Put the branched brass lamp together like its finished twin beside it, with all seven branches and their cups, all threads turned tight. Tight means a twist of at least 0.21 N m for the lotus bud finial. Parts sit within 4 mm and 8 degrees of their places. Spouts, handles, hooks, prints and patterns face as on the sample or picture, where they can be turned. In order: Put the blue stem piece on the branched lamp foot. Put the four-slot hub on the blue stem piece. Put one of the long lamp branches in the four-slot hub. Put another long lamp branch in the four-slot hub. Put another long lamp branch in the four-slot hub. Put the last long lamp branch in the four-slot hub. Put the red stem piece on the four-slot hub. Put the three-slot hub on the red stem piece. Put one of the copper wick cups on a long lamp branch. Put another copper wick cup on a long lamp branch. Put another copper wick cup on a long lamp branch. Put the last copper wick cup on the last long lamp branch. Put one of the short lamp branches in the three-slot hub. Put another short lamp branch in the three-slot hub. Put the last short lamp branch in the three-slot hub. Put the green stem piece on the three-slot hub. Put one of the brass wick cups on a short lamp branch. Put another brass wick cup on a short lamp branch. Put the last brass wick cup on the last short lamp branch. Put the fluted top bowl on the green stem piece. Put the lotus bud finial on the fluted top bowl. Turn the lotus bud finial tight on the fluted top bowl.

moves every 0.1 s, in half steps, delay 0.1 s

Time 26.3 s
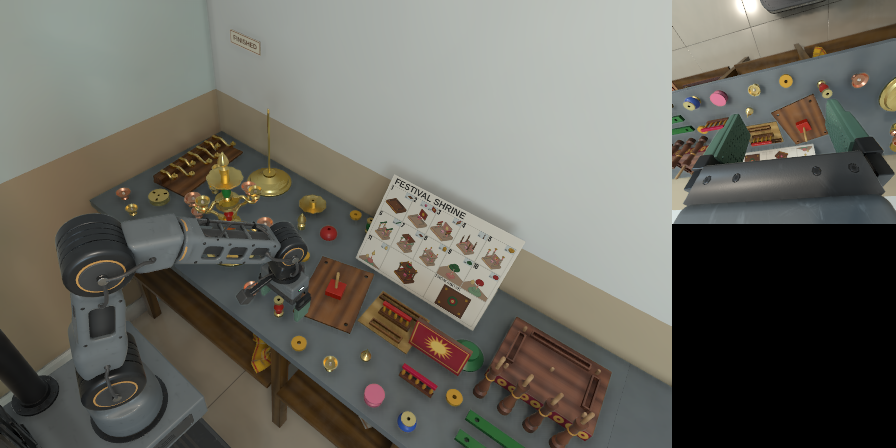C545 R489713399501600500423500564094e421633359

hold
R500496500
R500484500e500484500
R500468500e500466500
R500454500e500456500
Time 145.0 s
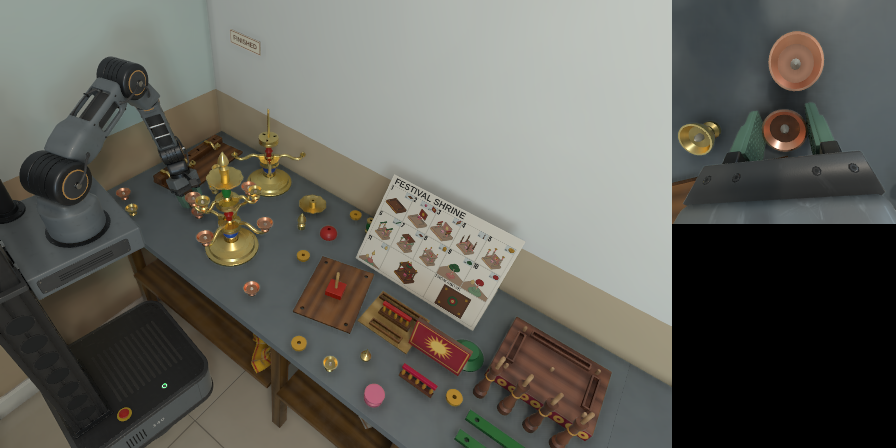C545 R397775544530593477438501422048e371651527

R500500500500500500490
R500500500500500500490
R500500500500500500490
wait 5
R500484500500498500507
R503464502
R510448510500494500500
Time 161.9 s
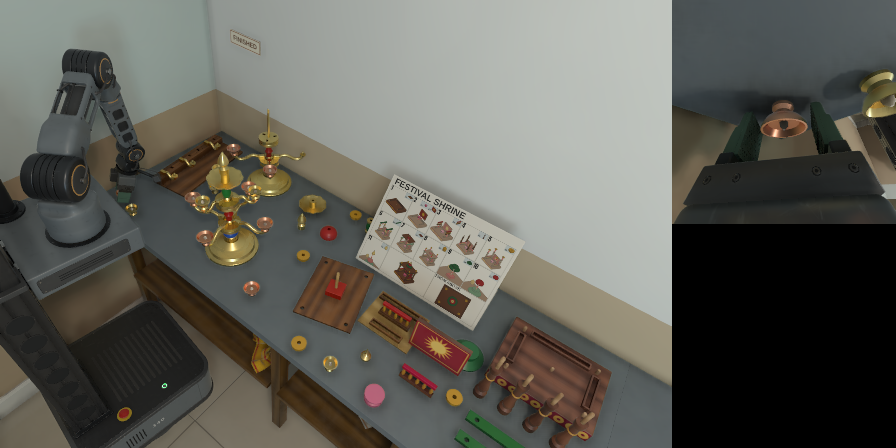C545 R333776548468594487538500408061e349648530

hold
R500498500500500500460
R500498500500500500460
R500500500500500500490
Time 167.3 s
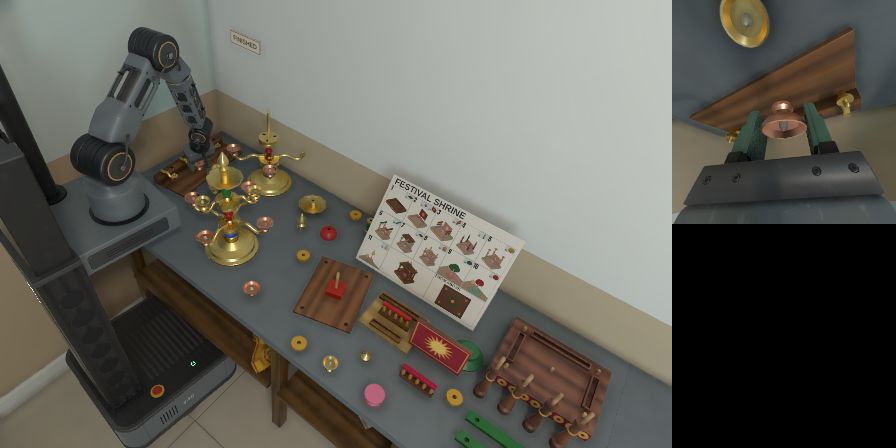C545 R396757578478594527423501436047e393633535

R538436482502520501500
R547424478502524501500
R555416476500528500500
R559416476497530501500
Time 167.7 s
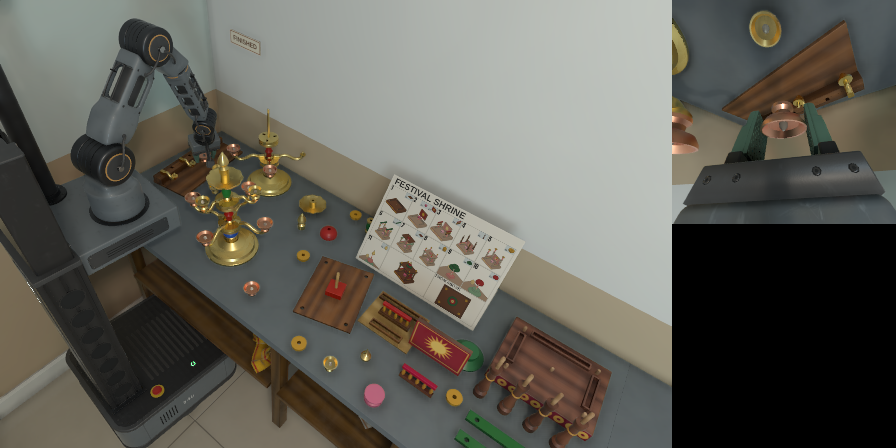C545 R405743574482593532414501449047e392624525

R567422475496530500500
R574428475495532497500
R580434476497534498500
R586440477496534500500
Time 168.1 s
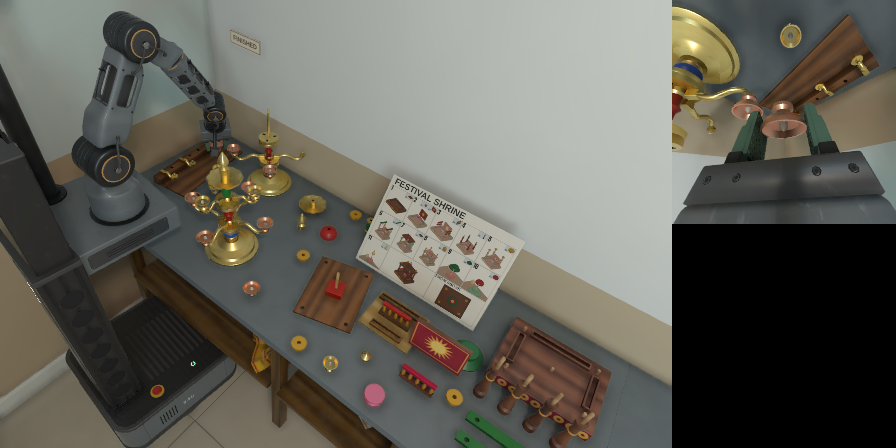C545 R417729569489594532406501467047e390616511

R591450480496536500500
R596456485497536498500
R600466489498536499500
R603474496497538501500
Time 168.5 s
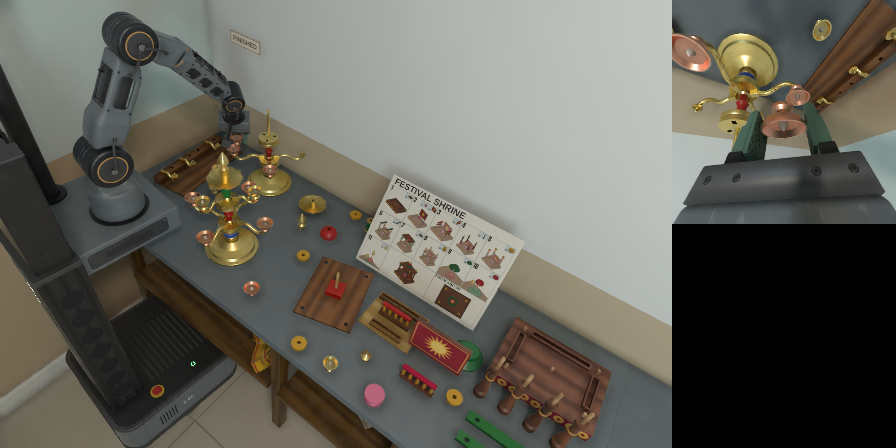C545 R439716564499595532400500495047e391614505

R605486504497538501500
R605494513498536499500
R605506522498534499500
R600518531500532500500
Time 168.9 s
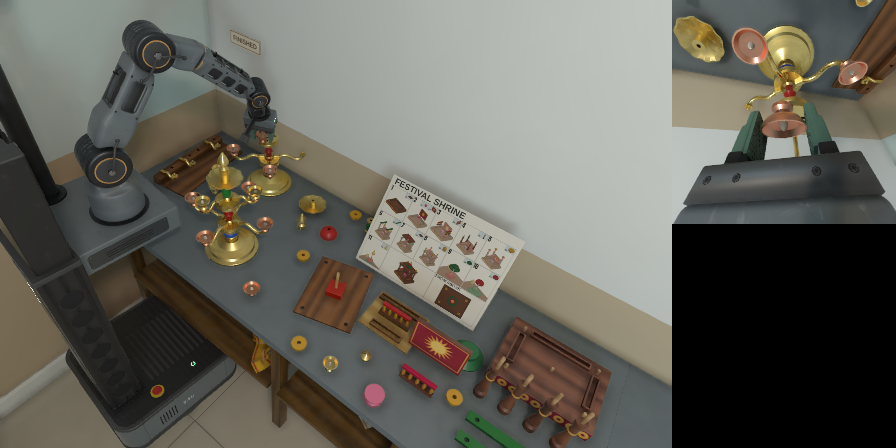C545 R461713566506595529403500522047e400619508

R591532542501532498500
R584542551502530497500
R575550558504528497500
R566556562505526496500
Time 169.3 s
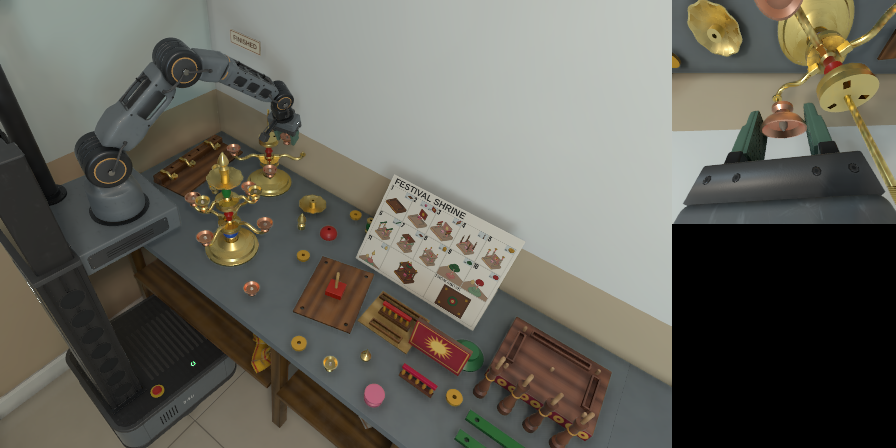C545 R480720575513595527410500544047e413631516

R553558564505524496500
R541556562506522497500
R528544548505516498500
R516530532504508497500
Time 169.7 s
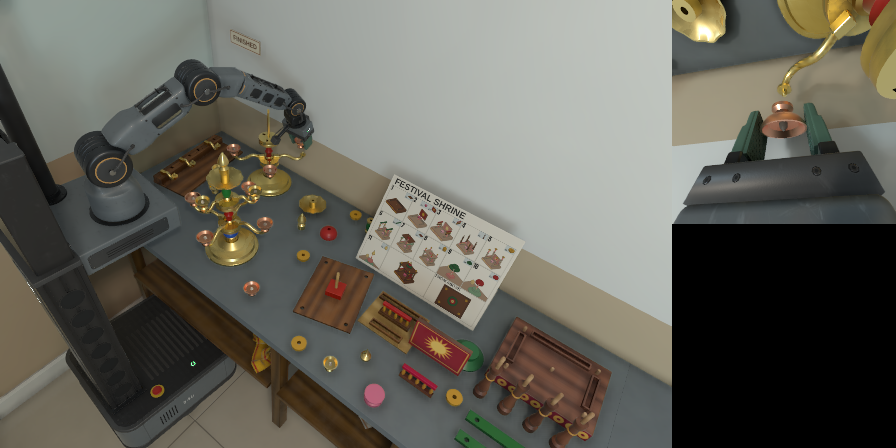C545 R491732587519594527419500559047e421648525

R506514517502504497500
hold
hold
hold
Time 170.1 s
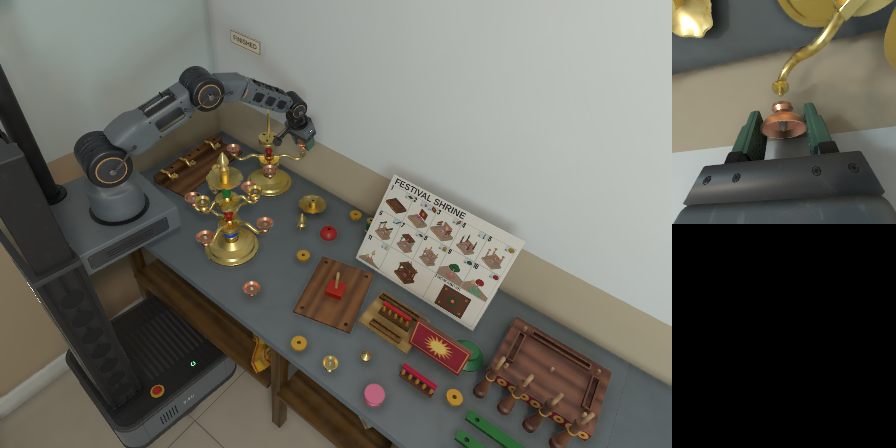C545 R493734590522594528421500561047e422654527

hold
R500514500499500502500
R500528500
R500530500
R500522500
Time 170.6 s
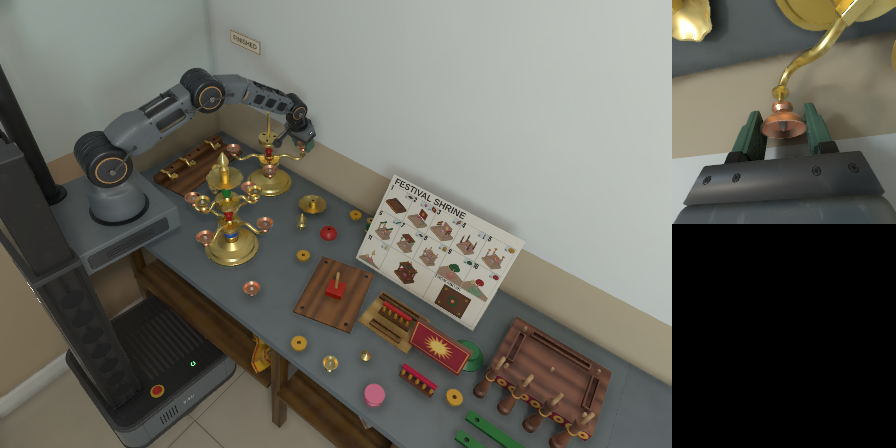C545 R493736590521594527421500561047e423656528

R500518500
R499516502500500500514
R500510500
R500506500
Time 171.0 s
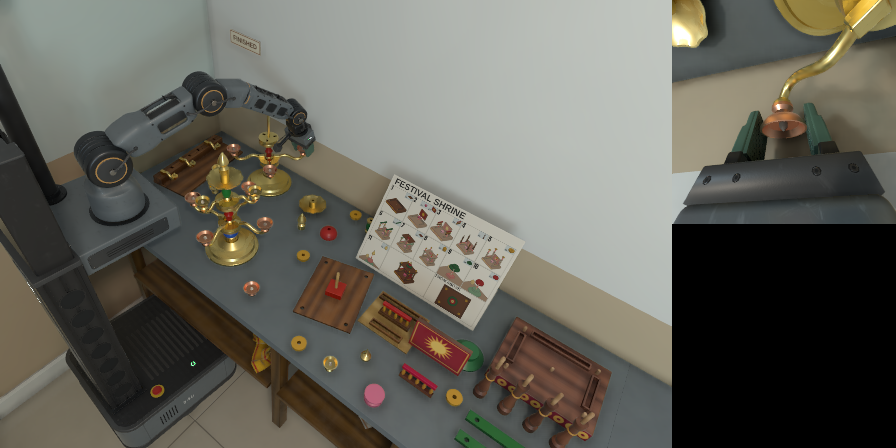C545 R493742590521594528421500561047e424658528

hold
hold
hold
hold
